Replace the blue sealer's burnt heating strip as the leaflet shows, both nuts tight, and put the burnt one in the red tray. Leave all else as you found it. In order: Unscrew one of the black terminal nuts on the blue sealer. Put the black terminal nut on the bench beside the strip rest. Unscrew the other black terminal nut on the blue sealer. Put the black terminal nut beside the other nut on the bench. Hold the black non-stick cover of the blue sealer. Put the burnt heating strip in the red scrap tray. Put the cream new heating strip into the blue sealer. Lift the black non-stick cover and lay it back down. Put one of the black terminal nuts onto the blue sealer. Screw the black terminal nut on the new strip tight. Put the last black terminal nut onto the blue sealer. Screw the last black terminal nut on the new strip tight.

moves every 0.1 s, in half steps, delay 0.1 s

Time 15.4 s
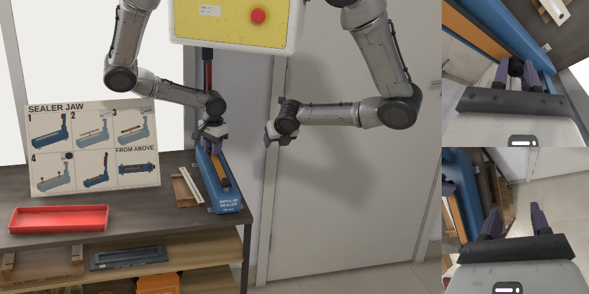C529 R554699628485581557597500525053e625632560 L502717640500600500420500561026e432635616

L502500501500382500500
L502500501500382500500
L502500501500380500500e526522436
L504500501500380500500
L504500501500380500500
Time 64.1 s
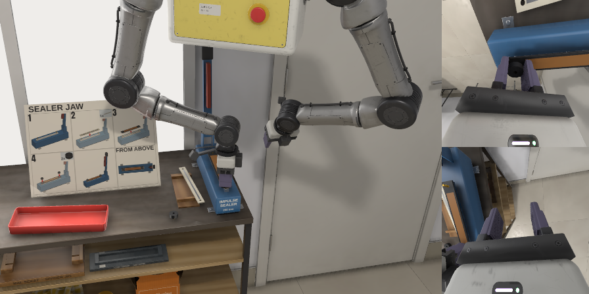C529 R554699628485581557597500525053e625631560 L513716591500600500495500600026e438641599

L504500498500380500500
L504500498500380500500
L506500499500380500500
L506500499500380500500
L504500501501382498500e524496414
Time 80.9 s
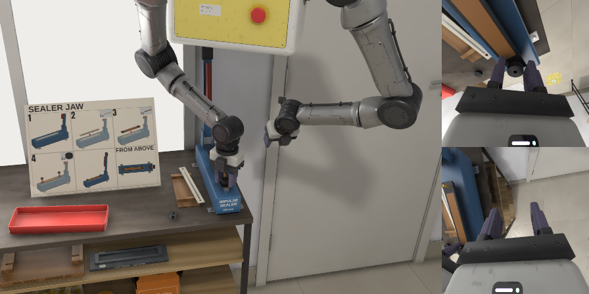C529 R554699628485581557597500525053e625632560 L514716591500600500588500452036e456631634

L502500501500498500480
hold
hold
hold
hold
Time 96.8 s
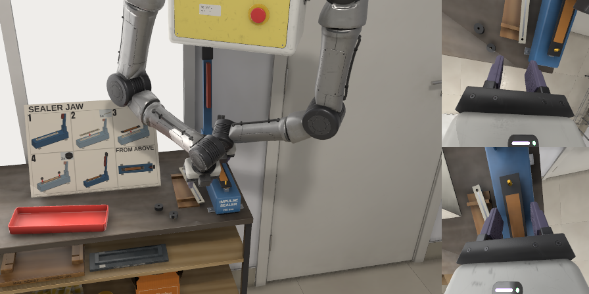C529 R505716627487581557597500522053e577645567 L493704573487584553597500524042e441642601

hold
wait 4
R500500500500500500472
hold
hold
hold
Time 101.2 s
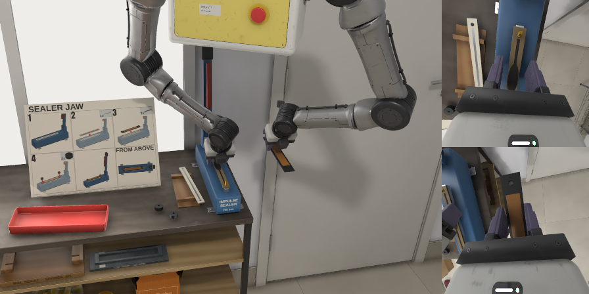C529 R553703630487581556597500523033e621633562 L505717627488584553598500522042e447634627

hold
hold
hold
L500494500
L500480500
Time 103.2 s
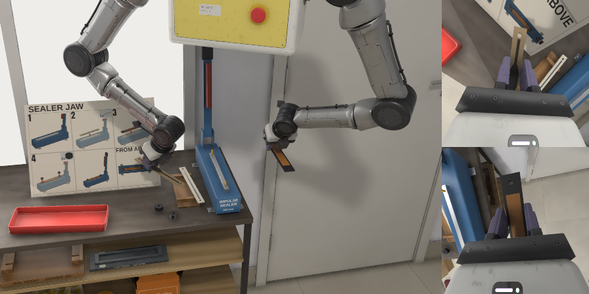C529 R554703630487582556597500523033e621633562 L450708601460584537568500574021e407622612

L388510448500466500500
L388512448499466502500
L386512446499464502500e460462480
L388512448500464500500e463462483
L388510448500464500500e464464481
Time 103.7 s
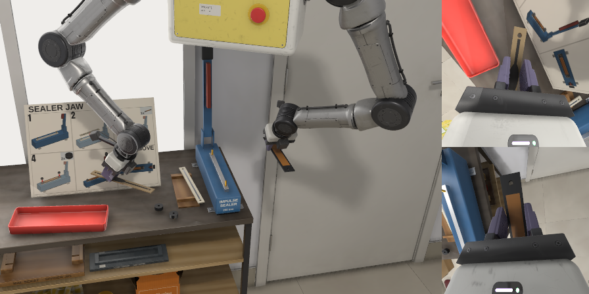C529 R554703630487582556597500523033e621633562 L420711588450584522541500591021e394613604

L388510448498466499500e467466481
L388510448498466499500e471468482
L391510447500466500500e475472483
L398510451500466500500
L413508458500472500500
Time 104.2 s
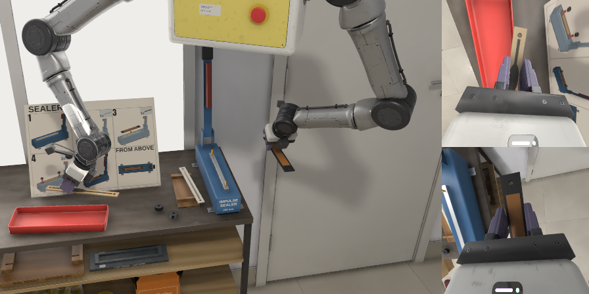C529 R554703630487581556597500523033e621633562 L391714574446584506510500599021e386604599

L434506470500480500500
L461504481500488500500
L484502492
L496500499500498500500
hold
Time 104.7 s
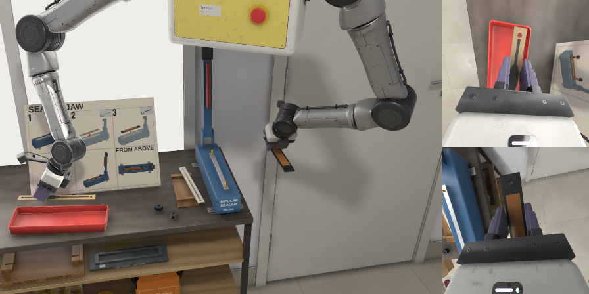C529 R554703630487581556597500523033e622633562 L376716567445584497494500600021e384602596

hold
hold
L505510491498498499500
L507526485498494499500
L508552484
L506572489
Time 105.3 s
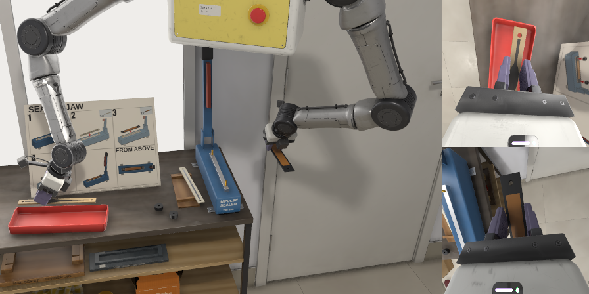C529 R554703630487582556597500522033e621633562 L377719565446584495491500600021e385604595

L504570495500498500500
L503556500
L500540500
L502528501
L500514500
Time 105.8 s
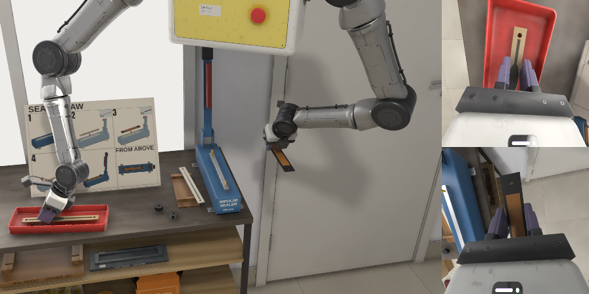C529 R554703630487582556597500522033e621633562 L377734564446584494490500600021e395617590

hold
hold
hold
L500500500500500500519
hold
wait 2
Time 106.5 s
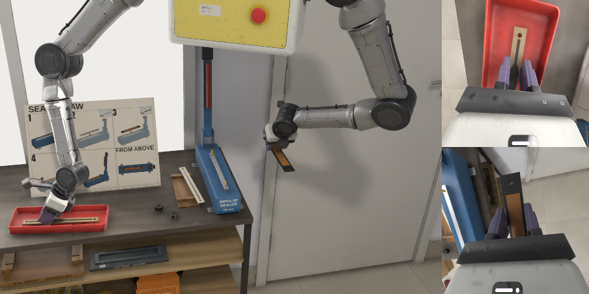C529 R554703630487581556597500523033e622633562 L377735564446584494490500600021e396618589

hold
hold
L500496500
L500482500
L500466500
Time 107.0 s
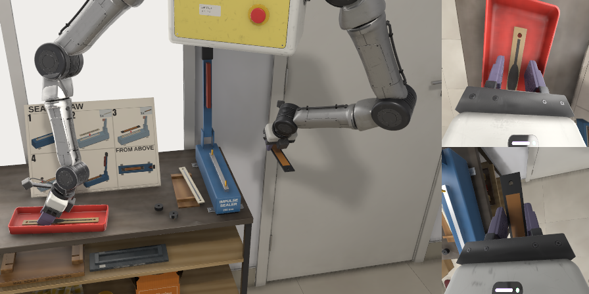C529 R554703630487581556597500523033e622633562 L377735564446584494490500600040e396618589

L502448501500502500500e468460523
L511438506500504500500
L538438523501514498500
L568446537501524496500
L595460551501534493500
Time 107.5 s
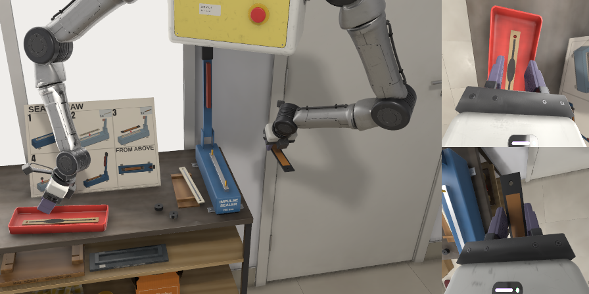C529 R553703630487581557597500522033e621633562 L381722566446584497494500600040e388608595

L607472559499538492500
L613482561499540492500
L615488562499540492500
L616490560498542493500
L615490562498542493500e529526534
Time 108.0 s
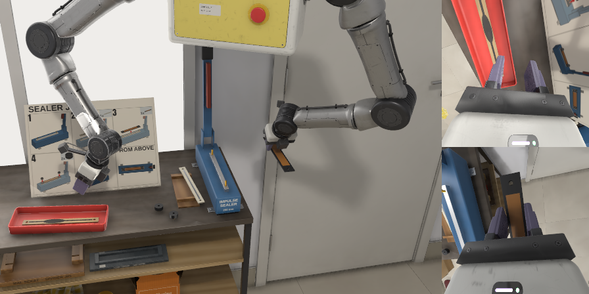C529 R554703630487581556597500522033e621633562 L407715580454588513527500596040e389608601

L614490559496540492500e534526538
L613490561496540492500
L614488559495540493500
L614488559495540493500
L614488559495540493500
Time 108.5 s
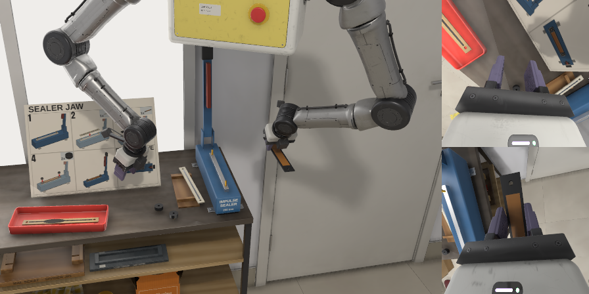C529 R554703630487581557597500522033e621633562 L437712596467591524560501580040e398614610

L613488558495540493500
L614488556494540495500e556524551
L612488555494540495500e561520555
L610488555494538495500
L596490550495534496500
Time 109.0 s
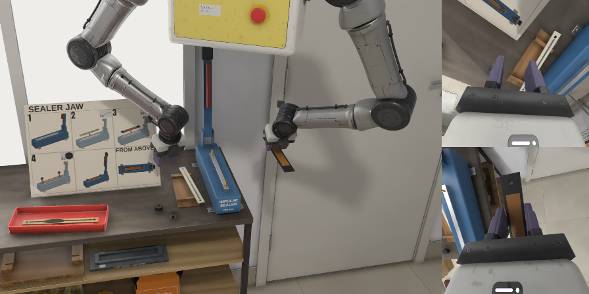C529 R554703630487581557597500522033e621633562 L466708611481594529585500553040e411621622

L575492538497526497500
L549494525497518497500
L524498512
hold
L500500500500500500500
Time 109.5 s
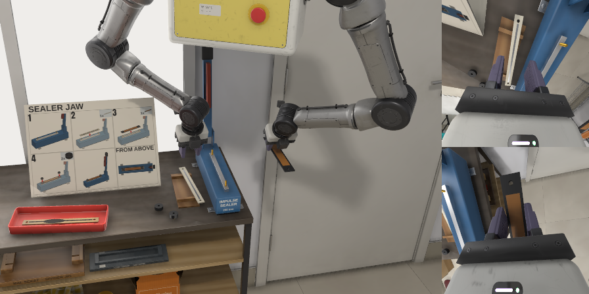C529 R554703630487581556597500522033e621633562 L483707620490595529594500535040e421622630

hold
L500500500
hold
hold
L497510510500500500503
L492524522
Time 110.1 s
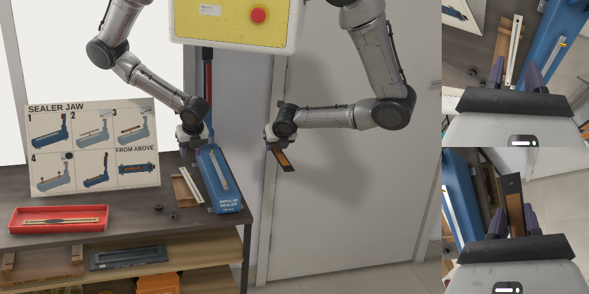C529 R554703630487581556597500523033e621633562 L484707620490595529594500535040e421622630

L490550525
L492574519
L497588510
L499586504
L499568502
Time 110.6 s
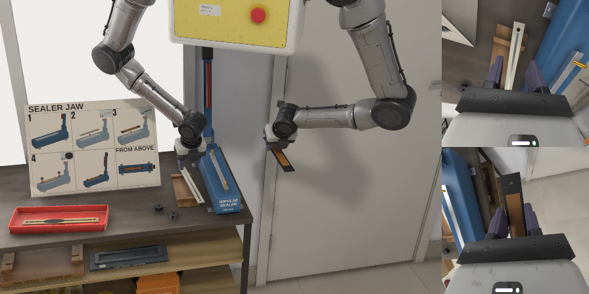C529 R554703630487582556597500522033e621633562 L482724625489595529594500535043e425626628

L498546499
L500530500
L500522500
hold
L500504500
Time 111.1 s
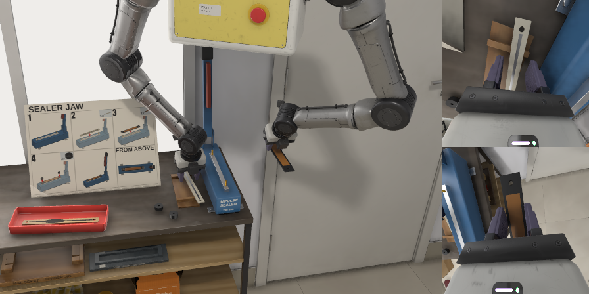C529 R554703630487582556597500522033e621633562 L482734625489595529594500535043e432631624

hold
L500500500
hold
hold
L499500502500500500469
L500500500
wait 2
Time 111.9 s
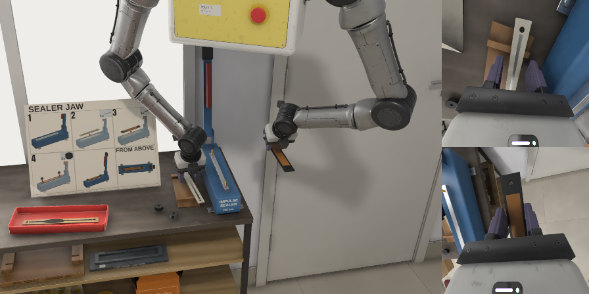C529 R554703630487581556597500523033e621633562 L482734625490595529594500535043e432631624

hold
hold
hold
hold
L500498500
L500486500e496492512
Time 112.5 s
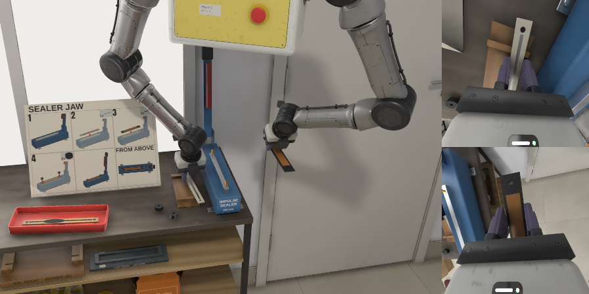C529 R554703630487581556597500522033e621633562 L482734625490595529594500535021e432631624

L499470502
L499454502
L500442500
L507424501500502500500
L516410503
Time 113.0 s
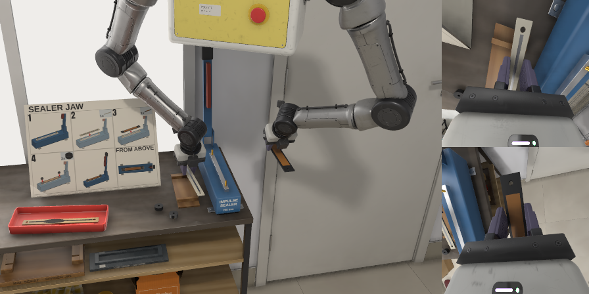C529 R554703630487581556597500523033e621633562 L482725625490595529594500535021e427627628

L536416501500504500500
L558436501500508500500
L585462500500512500500
L594484502500514500500e575520519
L582504500500512500500
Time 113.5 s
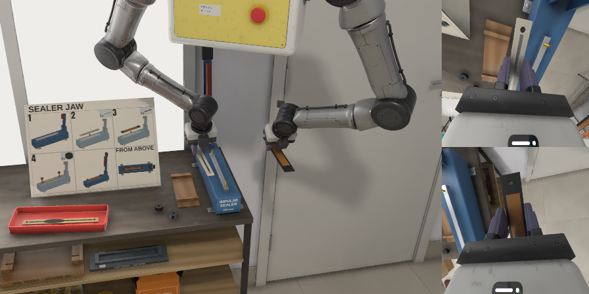C529 R554703630487581556597500522033e621633562 L493707625491595530596500529021e428624633

L556516501500508500500
L527524499
L508524499
L500516500
hold
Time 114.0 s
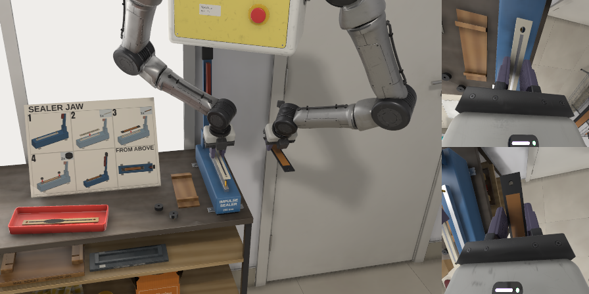C529 R554703630487582556597500522033e621633562 L506711626493595530597500523021e440628634

hold
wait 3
L498502499
L498506499
L500508500
hold
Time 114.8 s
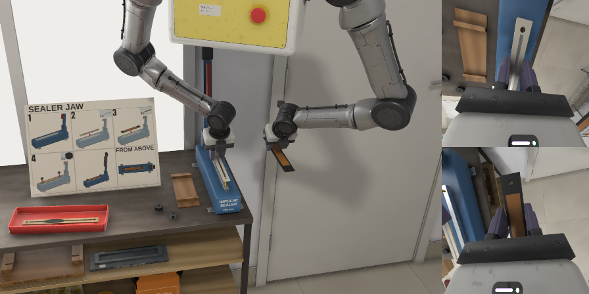C529 R554703630487581556597500523033e621633562 L505712625493595530597500523021e441629633

hold
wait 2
L498500499500498500500
hold
L500504500
L500508500
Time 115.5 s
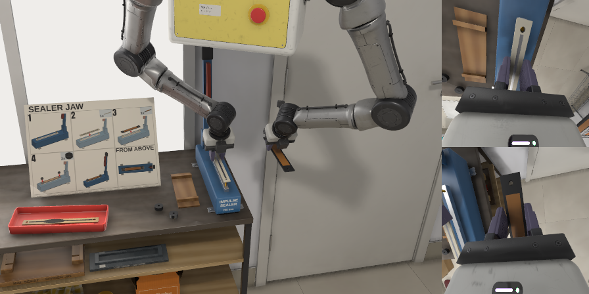C529 R554703630487581556597500523033e621633562 L505713625493595530597500524021e441629633

L500510500
L500510500
L500510500
L500510500
L500510500
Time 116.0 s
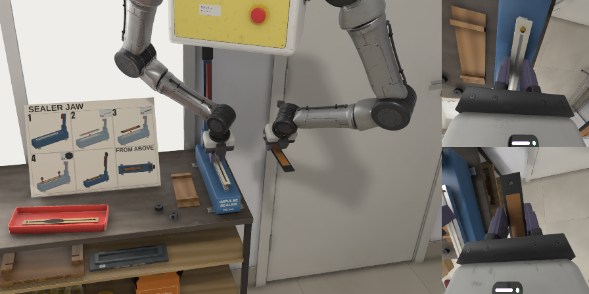C529 R554703630487582556597500522033e621633562 L506715625493595530597500524021e442630632

L500510500
L500510500
L500510500
L500510500
L500510500
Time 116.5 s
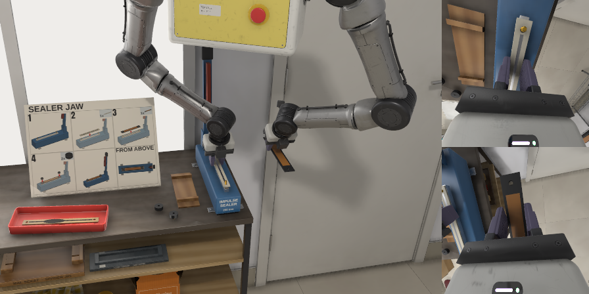C529 R554703630487581556597500522033e621633562 L505718625493595530597500524021e443630631

L500506500
L500500500
hold
hold
hold
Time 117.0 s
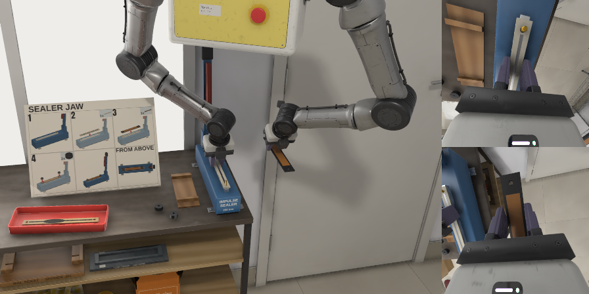C529 R554703630487581556597500523033e621633562 L505719625493595530597500524021e443631631

hold
hold
L500500500500500500523
hold
hold
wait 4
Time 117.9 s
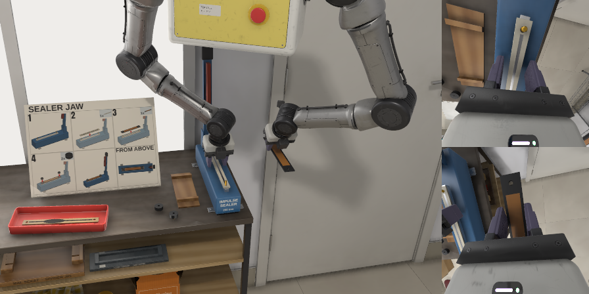C529 R554703630487581556597500522033e621633562 L505719625493595530597500524044e443631631

hold
L500494500
L500480500
L498466499500498500500
L494454495499494502500
L483454486497484500500
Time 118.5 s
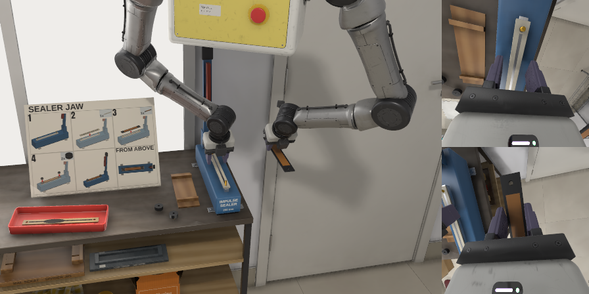C529 R554703630487581556597500523033e621633562 L505715625493595530597500524044e441630632

L467466471494464498500
R493500499 L448486456491448495500
R477500497 L439502445491436495500
R451502497 L433514443489432494500
R420504494 L434518441491430492500
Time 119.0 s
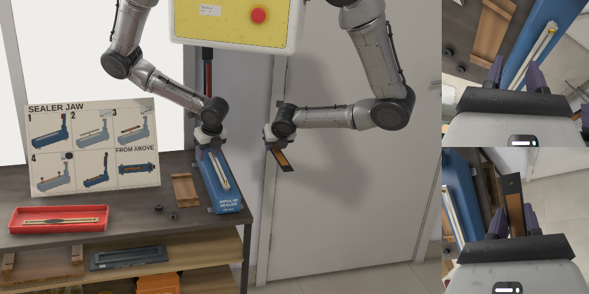C529 R552703630487582556597500523033e620634562 L496708617486597521583500556044e430629626

R395506492 L433520443492430491500
R380506490 L436520443493432489500e440490446
R375504492 L436520443495432491500
R374504493 L437520444496430489500
R385508492 L437520444497430487500
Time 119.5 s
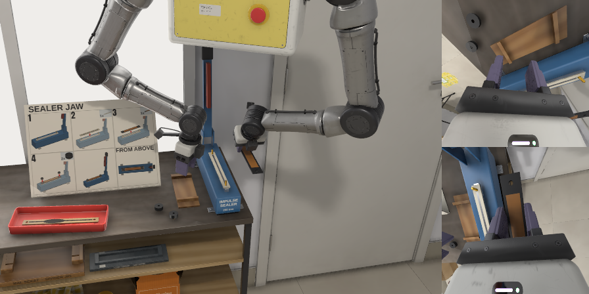C529 R526705628487581557597500522033e600642564 L479713602487599505534500594044e415628611

R408516492 L437520444500432487500
R440522495 L440518446502434488500
R473526496 L448518450502438488500
R493524497 L454514458502446491500
R503514500500498500500 L466510469502460494500
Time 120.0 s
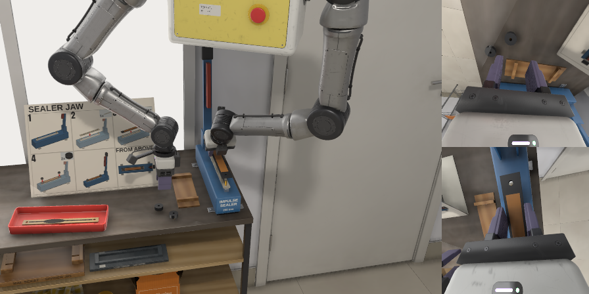C529 R505709627487582556597500522033e580645567 L464718588496600499474500597044e401622595

R502504501 L478506482501474496500
L491504492
hold
hold
hold
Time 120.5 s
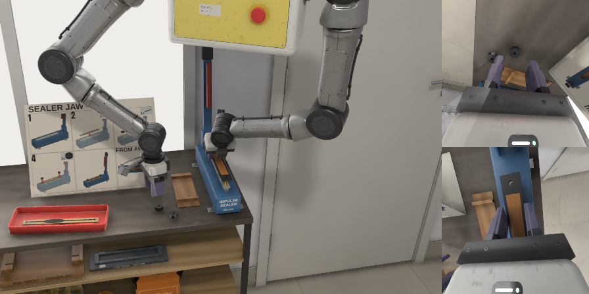C529 R505711627487582556597500523033e580645567 L458720583500600500455500589044e397619589

hold
hold
R500504500
R500508500
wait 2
R500500500
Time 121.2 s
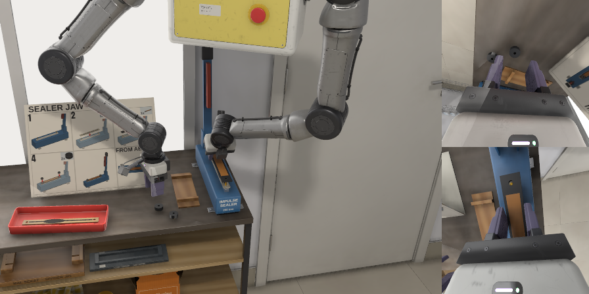C529 R505712627487582556597500523033e580645567 L458720583500600500455500589044e397619589

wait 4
R499504502
R499508502
R500510500
R501510498
R501512498
R500512500
